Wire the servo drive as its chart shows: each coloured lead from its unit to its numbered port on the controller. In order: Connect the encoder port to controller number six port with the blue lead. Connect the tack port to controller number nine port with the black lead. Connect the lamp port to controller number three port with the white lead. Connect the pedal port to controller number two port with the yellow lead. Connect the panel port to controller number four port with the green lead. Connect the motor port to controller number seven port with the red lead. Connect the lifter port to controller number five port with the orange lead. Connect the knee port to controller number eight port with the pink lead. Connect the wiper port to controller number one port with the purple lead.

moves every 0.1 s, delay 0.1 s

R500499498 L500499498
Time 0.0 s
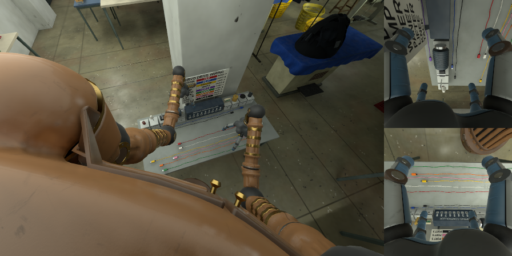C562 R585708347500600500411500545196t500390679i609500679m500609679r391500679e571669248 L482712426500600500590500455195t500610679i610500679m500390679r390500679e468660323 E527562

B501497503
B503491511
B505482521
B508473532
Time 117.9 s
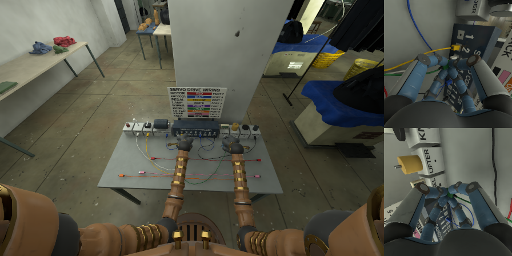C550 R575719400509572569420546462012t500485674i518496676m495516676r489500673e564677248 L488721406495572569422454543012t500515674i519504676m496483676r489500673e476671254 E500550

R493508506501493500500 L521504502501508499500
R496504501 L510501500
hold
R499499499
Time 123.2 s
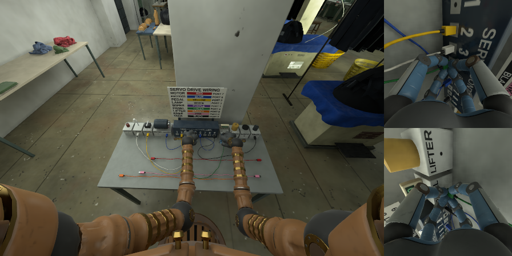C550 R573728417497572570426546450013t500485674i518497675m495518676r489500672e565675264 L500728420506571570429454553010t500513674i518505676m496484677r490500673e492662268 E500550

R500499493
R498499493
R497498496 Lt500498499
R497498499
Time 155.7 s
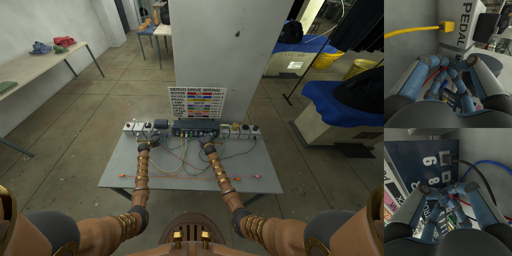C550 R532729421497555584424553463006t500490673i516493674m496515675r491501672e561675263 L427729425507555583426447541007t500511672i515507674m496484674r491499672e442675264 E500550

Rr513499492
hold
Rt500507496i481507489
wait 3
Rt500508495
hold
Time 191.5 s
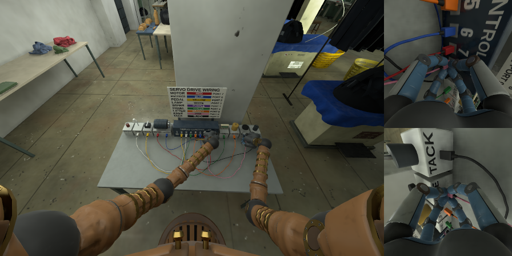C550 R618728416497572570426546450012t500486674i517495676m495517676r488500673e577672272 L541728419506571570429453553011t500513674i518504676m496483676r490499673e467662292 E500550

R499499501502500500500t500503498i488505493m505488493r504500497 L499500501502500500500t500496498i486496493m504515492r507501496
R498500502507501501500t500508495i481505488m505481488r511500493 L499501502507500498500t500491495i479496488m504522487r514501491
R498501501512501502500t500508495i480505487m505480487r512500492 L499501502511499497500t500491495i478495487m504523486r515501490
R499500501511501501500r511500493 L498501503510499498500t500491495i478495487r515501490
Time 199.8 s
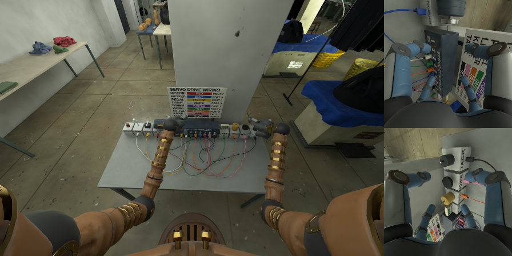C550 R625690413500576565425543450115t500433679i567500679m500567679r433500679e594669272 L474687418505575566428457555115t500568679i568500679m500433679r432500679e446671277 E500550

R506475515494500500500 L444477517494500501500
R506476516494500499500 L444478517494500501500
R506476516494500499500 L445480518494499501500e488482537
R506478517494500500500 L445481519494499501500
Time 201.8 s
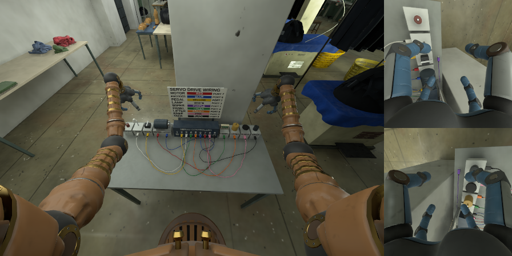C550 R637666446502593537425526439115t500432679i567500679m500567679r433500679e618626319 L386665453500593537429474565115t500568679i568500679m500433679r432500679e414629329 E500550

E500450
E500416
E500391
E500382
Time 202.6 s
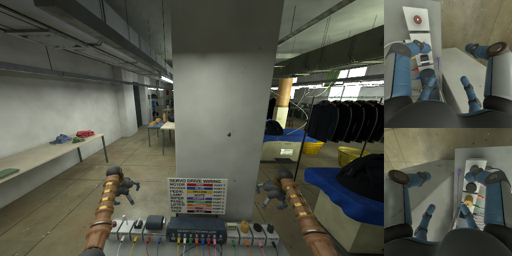C512 R636680441502593537426526438115t500433679i567500679m500567679r433500679e617640315 L386679447499593537429473565115t500568679i568500679m500433679r432500679e414643323 E500512

hold
hold
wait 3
E500504
E500523
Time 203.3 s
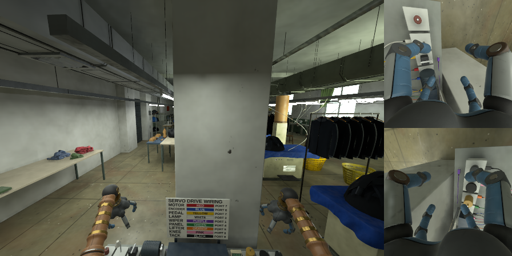C508 R636681441502593537426526438115t500433679i567500679m500567679r433500679e617642315 L385681447499593537429473565115t500568679i568500679m500433679r432500679e414644323 E500508

E500553
E500586
E500610
E500618
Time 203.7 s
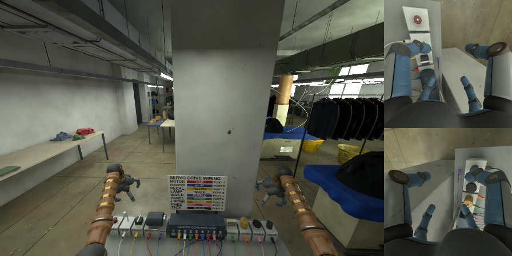C519 R636677441502593537426526438115t500432679i567500679m500567679r433500679e617637315 L386677447500593537429473565115t500568679i568500679m500433679r432500679e414640324 E500519

E500607
E500580
hold
hold
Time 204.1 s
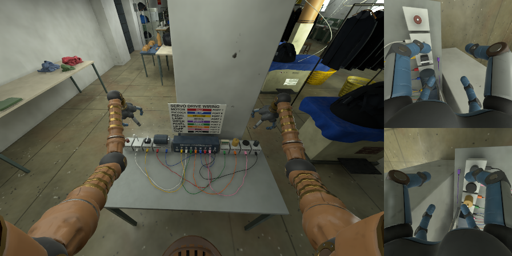C544 R637668444502593537426526438115t500433679i567500679m500567679r433500679e618628318 L386667451500593537429473565115t500568679i568500679m500433679r432500679e414631327 E500544

hold
hold
hold
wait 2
R500499490501503499500t500505500i496500500m500495500r504500500 L497498495498492498500t500504500i504500500m500495500r496500500
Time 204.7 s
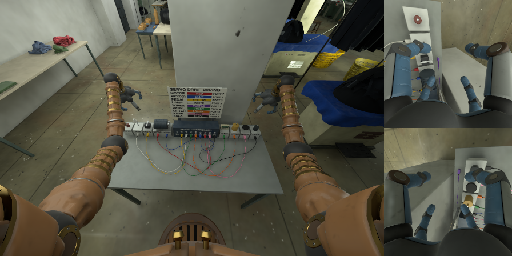C550 R637666446502593537426526439115t500432679i567500679m500567679r433500679e618626319 L386665453500593537429473565115t500568679i568500679m500433679r432500679e414629329 E500550

R500499481501507499500t500510500i490500500m500490500r510500500 L493498491495483495500t500510500i510500500m500490500r490500500
R501499471502510498500t500512500i488500500m500488500r512500500 L490496486492475491500t500511500i512500500m500488500r489500500e504484512
R501499463502513498500t500512500i488500500m500488500r512500500 L488496481490468489500
R501501460502514498500t500512500i488500500m500488500r512500500 L487496480489464489500
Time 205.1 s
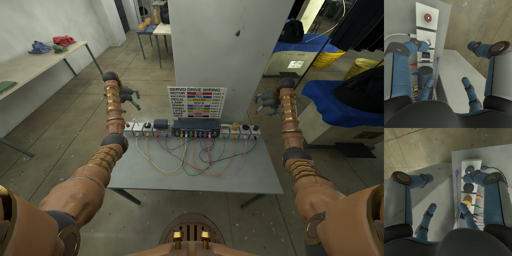C550 R637666438507592538421529446098t500441679i560500679m500559679r440500679e617634312 L384665449499595531414484548132t500576679i576500679m500424679r424500679e415626331 E500550

R501501461502514497500t500512500i488500500m500488500r512500500 L485496481488464489500
R501501461501514497500t500512500i488500500m500488500r511500500 L485496481488464488500
R502502461501515498500t500513500i488500500m500488500r512500500 L485496480489464488500
R502502461502515498500t500513500i488500500m500487500r512500500 L486496480489465489500
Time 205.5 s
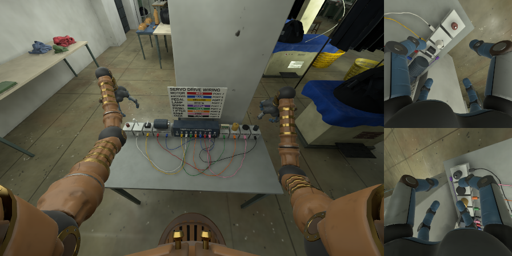C550 R639666422519590539412533466069t500457679i546500679m500545679r454500679e614647300 L378663441505599515400505495139t500579679i580500679m500420679r421500679e413619336 E500550

R502502461502514497500t500507500i488500500m500488500r512500500 L486496480489465489500
R502503461501514497500t500506500i494500500m500494500r506500500 L486496480489464488500
R502504461501515497500i494500500m500495500r505500500 L485497480488464488500r499500500
R502505461501515497500t500503499i496500499m500496499r503500499 L485497480488465488500
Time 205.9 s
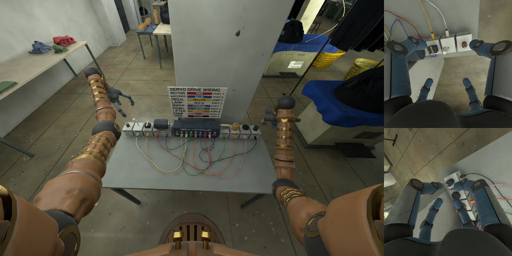C550 R640667405531587538408538487044t500468679i532500679m500532679r467500679e607658288 L372662432518598505421517441139t500579679i580500679m500420679r421500679e409612338 E500550

R502505461501515498500t500506497i490500496m500489496r509500496 L485496480489465488500
R502506462502514498500t500500499i499500500m500499500r502500500 L486496478489465488500
R503506463502514497500t500499501 L487496479490466489500
R502506471501511497500t500497502 L490497484492474492500
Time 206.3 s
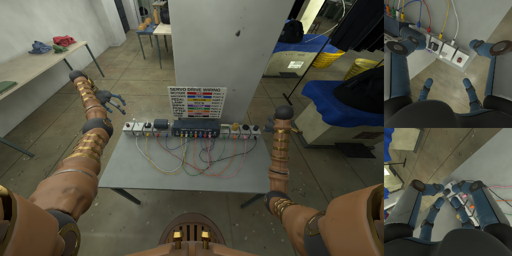C550 R642669388541585533409540509032t500474677i526500677m500525677r473500677e598665277 L366661423535594502468514406139t500579679i580500679m500420679r420500679e402608337 E500550

R501505480500508498500 L493498489494482494500e495493501
R502505484500507499500m500501500 L494498491495486495500e503488505
R502504485500506499500 L496497491496486496500e509487511
R502505483500506499500 L496497491495485496500e511486511
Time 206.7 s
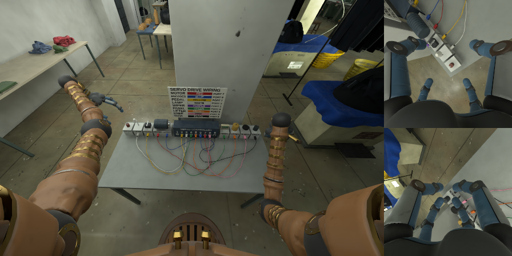C550 R643671379547583529412543521038t500471679i529500679m500529679r471500679e592669272 L363661419543590506500507400139t500579679i580500679m500420679r420500679e402608337 E500550

R502506479501508499500 L494497488494482494500e509485509
R502507476501510498500 L492496485493478493500e507485509
R502509473501511498500 L491497483491475492500e505486507
R502514470502512498500 L489497481489470491500e505487507
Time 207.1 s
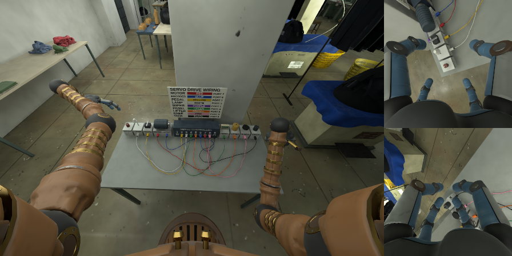C550 R643674369552582524416544533039t500471679i529500679m500529679r471500679e586672266 L359660414550586513532496405140t500579679i580500679m500420679r420500679e407603341 E500550

R502518468502513497500 L487496479489466490500e506488507
R503522469502514497500 L487496478489465489500e508482508
R502525473502514497500 L487496479489466489500e506472510
R502528480502514497500 L488496481489468490500e503464511
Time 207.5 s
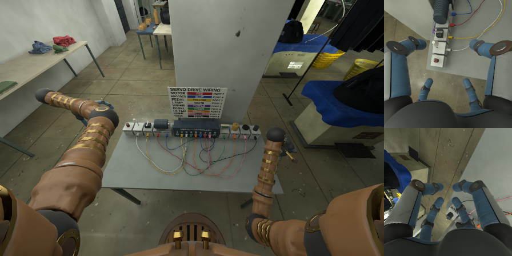C550 R645682356559579516426545550039t500471679i529500679m500529679r471500679e574675257 L354659406554580527571474435140t500579679i580500679m500420679r420500679e412597345 E500550

R501527488502512498500 L491496483490472491500e502464509
R501521494501508499500 L494497487492480494500e500471506
R501513497500505499500 L496497491495488497500e500481503
Le500492501
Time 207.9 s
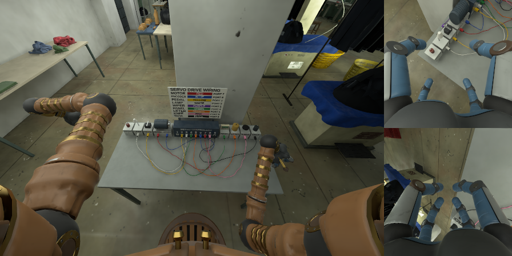C550 R645693350563577507438545564039t500471679i529500679m500529679r471500679e568676253 L350658400551576539586456474140t500579679i580500679m500420679r420500679e413583349 E500550

R500501499
hold
hold
R501500499
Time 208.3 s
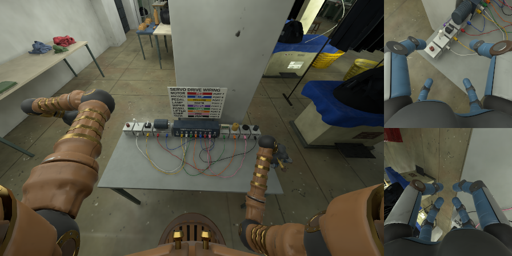C550 R645694349564577506439546565039t500471679i529500679m500529679r471500679e567676253 L349658399550577540586455478140t500579679i580500679m500420679r420500679e413581349 E500550

hold
R502500499 L501498498
L502498498
R502500499 L502498498
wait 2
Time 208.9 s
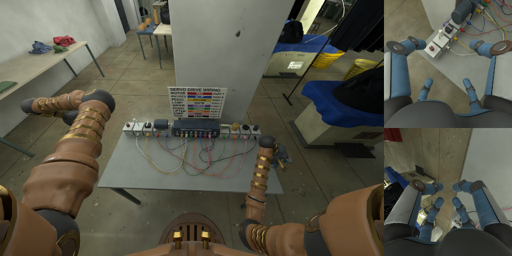C550 R645694349564577506439546565039t500471679i529500679m500529679r471500679e568676253 L349657399550577540586455478140t500579679i580500679m500420679r420500679e413581350 E500550

hold
B500503496
B499510487
B499518474
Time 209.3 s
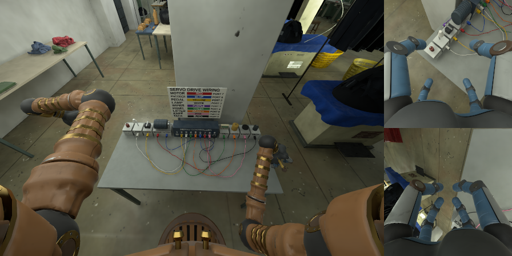C550 R645695349564577506439546565039t500471679i529500679m500529679r471500679e568676253 L349657399550577540586455478140t500579679i580500679m500420679r420500679e413581349 E500550

B498526463
B498534453
B498541444
B498546436
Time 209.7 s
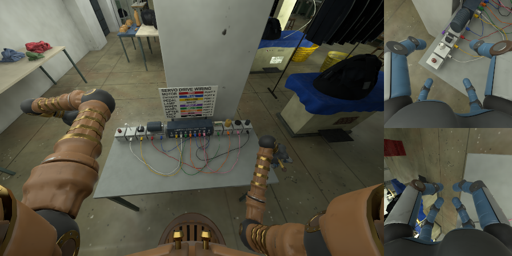C550 R645695350564577506439546565039t500471679i529500679m500529679r471500679e569676255 L349657399550577540586455478140t500579679i580500679m500420679r420500679e412581348 E500550

B498550431
R500500499 B499552427
B499553425
B499553425
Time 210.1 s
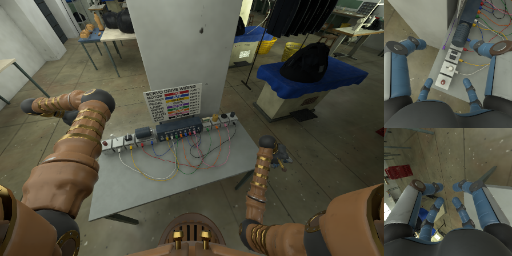C550 R645694350564577506439546565039t500471679i529500679m500529679r471500679e568676253 L349657399550577540586455478140t500579679i580500679m500420679r420500679e413581350 E500550

B498552428
B498548432
B499544438
B499538446
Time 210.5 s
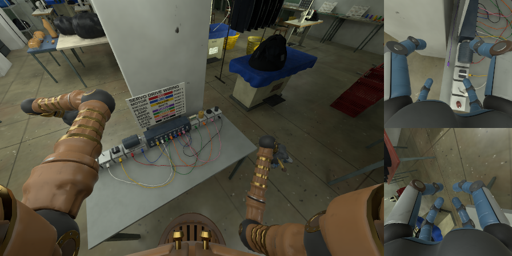C550 R646694350564577506439546565039t500471679i529500679m500529679r471500679e570676255 L349658399551577540586455478140t500579679i580500679m500420679r420500679e413581348 E500550

B498531456
B498523467
B499516478
B499507490
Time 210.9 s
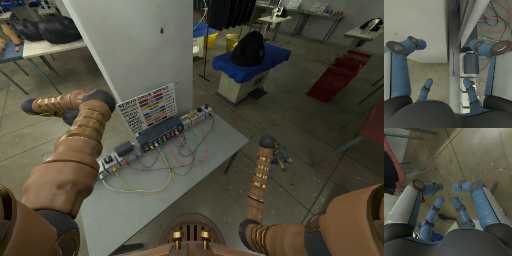C550 R646694349564577506439546564039t500471679i529500679m500529679r471500679e569676253 L350658399550577540586455478140t500579679i580500679m500420679r420500679e414581349 E500550

hold
hold
hold
hold
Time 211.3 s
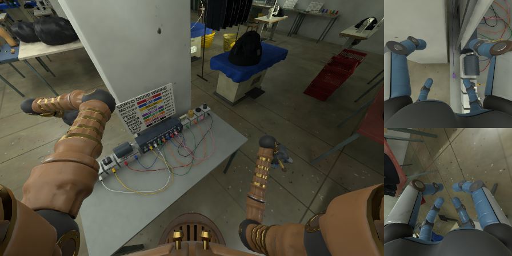C550 R646695349564577506439546565039t500471679i529500679m500529679r471500679e567676253 L349657399550577540586455478140t500579679i580500679m500420679r420500679e413581350 E500550

hold
hold
hold
hold
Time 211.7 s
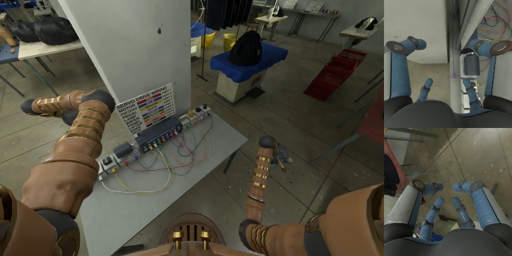C550 R645694349564577506439546565039t500471679i529500679m500529679r471500679e568676253 L349658399550577540586455478140t500579679i580500679m500420679r420500679e414581349 E500550

hold
L502508499
L502520498
L501533498
L501541498
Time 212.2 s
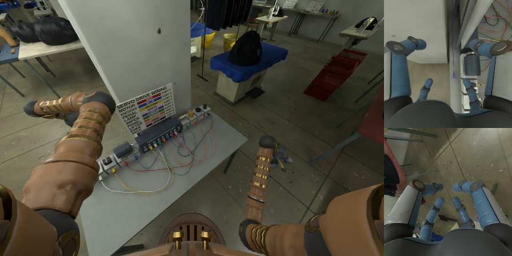C550 R645695349564577506439546565039t500471679i529500679m500529679r471500679e567676253 L349662399550577540586455478140t500579679i580500679m500420679r420500679e413583349 E500550

L502545498e492523492
L502545498e492523491
L501545498e490523490
L502545498
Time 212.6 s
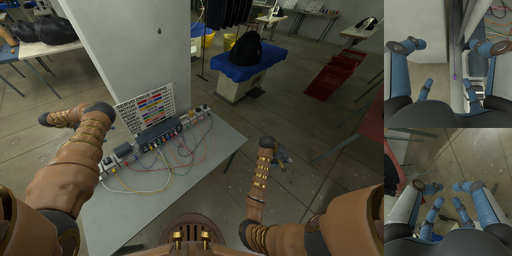C550 R645695349564577506439546565039t500471679i529500679m500529679r471500679e568676253 L350682398551576540586454478140t500580679i580500679m500420679r420500679e409594345 E500550

L502544498500499501500
L502545497
L502544498
L501543498e483523482
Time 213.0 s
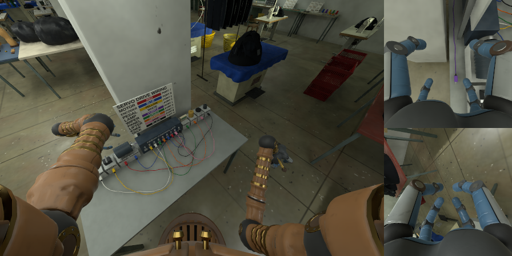C550 R645694349564577506439546565039t500471679i529500679m500529679r471500679e568676253 L350703398551577539586454478140t500580679i580500679m500420679r420500679e404605340 E500550

L501535498e484518484
L501526498501499501500
L502523497
L503521497
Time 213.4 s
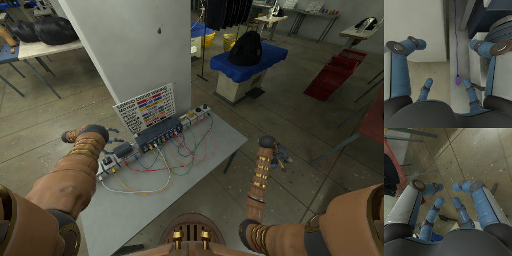C550 R646694349564577506439546565039t500471679i529500679m500529679r471500679e568676253 L350718398551577539586454478140t500580679i580500679m500420679r420500679e398614332 E500550

L503516497
L502510498
L501507498
L500504499
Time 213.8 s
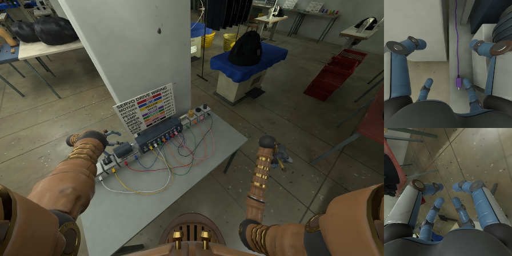C550 R645694349564577506439546565039t500471679i529500679m500529679r471500679e568676253 L351727397550577540586455478140t500580679i580500679m500420679r420500679e395619328 E500550

L499500501
L498499503
L497499504
L497499503
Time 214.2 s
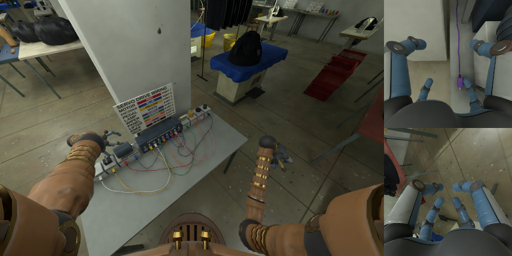C550 R645694350564577506439546565039t500471679i529500679m500529679r471500679e568676253 L350729398550577540587455479140t500580679i580500679m500420679r421501679e392619326 E500550

L497499502r499498500
L496498500r499497500
L495493496
L495486492t500498500i498500500m500503500r502498500
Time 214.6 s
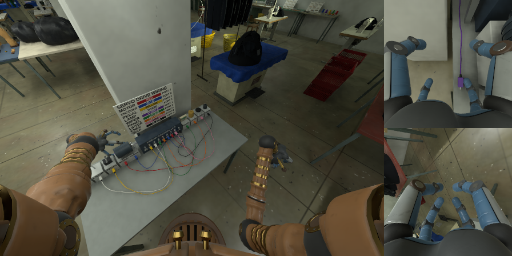C550 R645694350564577506439546565039t500471679i529500679m500529679r471500679e568676253 L348729400550577540587455479140t500579679i580500679m500420679r421501679e388620323 E500550

L495476491t500492500i492500500m500508500r508500500
L493471489501501499500t500489500i489500500m500512500r512501500e503485512
L486475482500502499500t500490500i488500500m500512500r512501500
L479482476500502499500t500490500i488500500m500512500r512501500
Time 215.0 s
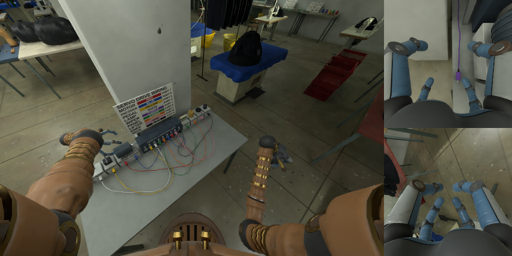C550 R645695349564577506439546564039t500471679i529500679m500529679r471500679e568676253 L345720396550576541586455478126t500573679i574500679m500427679r427499679e392615329 E500550

L476490472501502498500t500489500i488500500m500512500r512500500
L476495472501502498500t500488500i488500500m500512500r512500500
L478499473500502499500t500488500i488500500m500512500r512500500
L481501476500502499500t500487500i487500500m500512500r512500500
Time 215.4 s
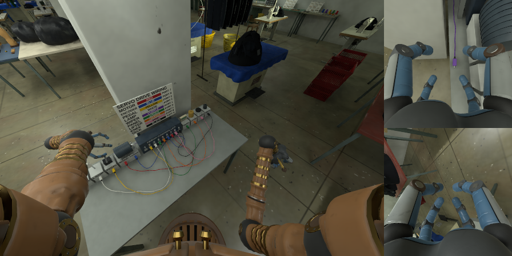C550 R645694349564577506439546565039t500471679i529500679m500529679r471500679e568676253 L334715385553575540585454475098t500559679i560500679m500441679r441500679e384613324 E500550

L487501482t500487500i487500500m500512500r513500500
L492500488t500487500i487500500m500512500r513500500
L497499494t500487500i487500500m500512500r513500500
Lt500487500i487500500m500513500r513500500
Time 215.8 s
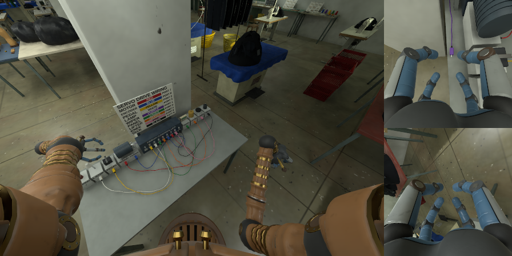C550 R646694350564577506439546565039t500471679i529500679m500529679r471500679e568676253 L328716378554574539584453474071t500545679i546500679m500454679r454500679e376615317 E500550

Lt500494500i489500500m500512500r511500500
Lt500495499i493500499m500506499r506500499
L502499500t500497499
L509501503501500500500t500493498i494500497m500505497r506500497
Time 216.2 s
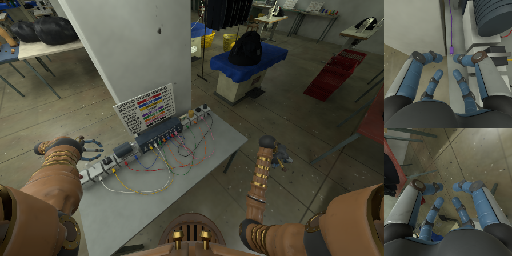C550 R646694350564577506439546565039t500471679i529500679m500529679r471500679e568676253 L327717377554575539584453474043t500531679i531500679m500469679r469500679e376615316 E500550

L518504507t500499499i497500499m500502499r502500499
L527508512t500497499i494500498m500506498r506500498
L531511514t500503501i502500501m500499501r498500501e522504515
L531515513m500499502r498500502e520504511
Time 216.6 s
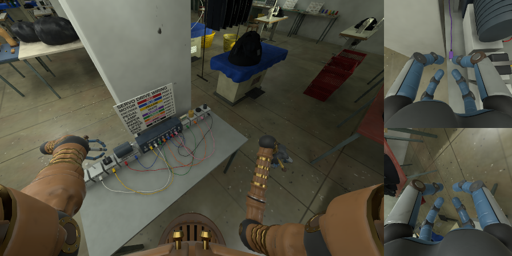C550 R646694350564577506439546565039t500471679i529500679m500529679r471500679e568676253 L334719380554574540584453473035t500527678i527500677m500472677r473500677e382616321 E500550

L527517511500499500500r497500502
L519517507i502500501
L511516504
L506514501
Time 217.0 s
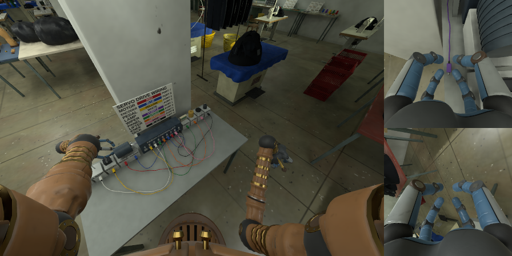C550 R645695349564577506439546565039t500471679i529500679m500529679r471500679e568676253 L345727386554574540584453474039t500529679i529500678m500471679r471500679e389619324 E500550

L503513498
L502510498
L501506499t500498500i498500500m500503500r503500500
L501504499t500492500i492500500m500509500r509500500
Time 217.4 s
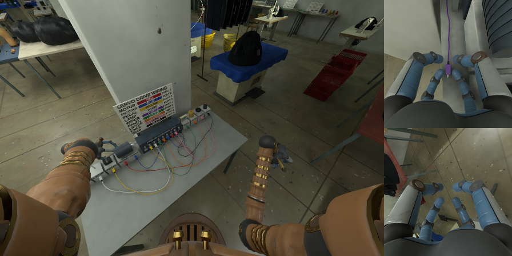C550 R646694350564577506439546565039t500471679i529500679m500529679r471500679e568676253 L347733386554574540584452474039t500529679i529500679m500471679r471500679e387623319 E500550

L501502499t500488500i488500500m500511500r512500500
L501500499t500498499i496500498m500504498r504500498
Lt500497497i493500496m499508495r507500495
Lt500496496i491500494m499512493r511499493
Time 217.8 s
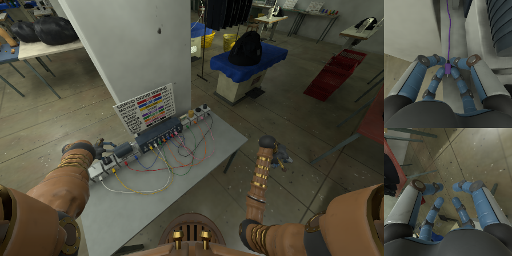C550 R646694350564577506439546565039t500471679i529500679m500529679r471500679e568676253 L346735386554574540584453474022t500520679i520500679m501478680r478501680e385624317 E500550

L502497499t500493496i490500494m499513493r513498493
L501493499i493500496m498511494
L501488499t500498499r509496495
L501481500
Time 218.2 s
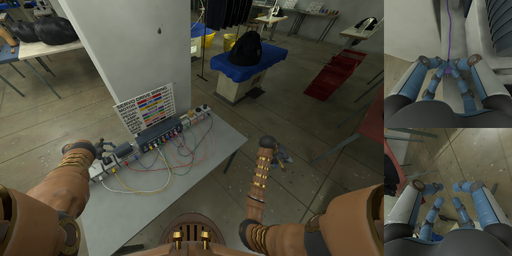C550 R646694350564577506439546565039t500471679i529500679m500529679r471500679e568676253 L346734386554574540584453474013t500516674i512500672m505483676r483504676e386624318 E500550

L501478501i499500500
L501484500
L501494499
hold
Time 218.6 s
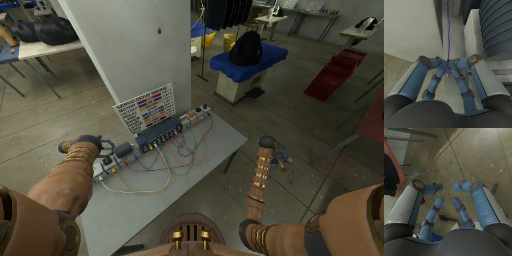C550 R645695350564577506439546565039t500471679i529500679m500529679r471500679e568676253 L346727387554574540584453474012t500515674i512500673m505483676r483505676e391620325 E500550

hold
hold
hold
hold
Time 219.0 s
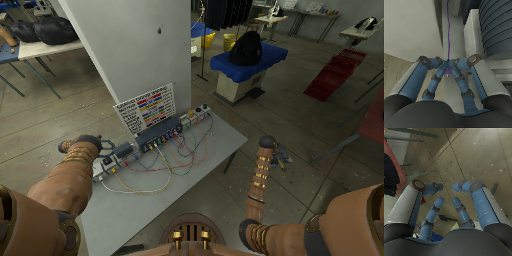C550 R646694350564577506439546565039t500471679i529500679m500529679r471500679e568676253 L346727387554574540584453474012t500515674i512500673m505483676r483505676e390620324 E500550

hold
hold
hold
hold
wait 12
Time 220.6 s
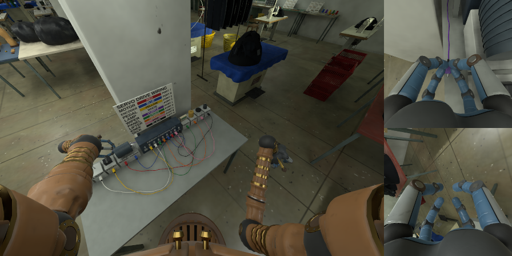C550 R646694350564577506439546565039t500471679i529500679m500529679r471500679e568676253 L346727387554574540584453474012t500515674i512500673m505483676r483505675e390620324 E500550

hold
hold
hold
hold
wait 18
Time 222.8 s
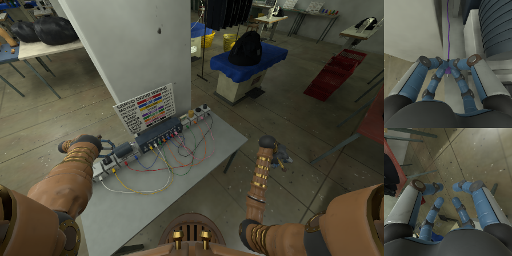C550 R646694350564577506439546565039t500471679i529500679m500529679r471500679e568676253 L346727387554574540584453474012t500515674i512500673m505483676r483505675e390620324 E500550

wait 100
Le502508496
Le504512494
L502499498e503512493
Le502512492
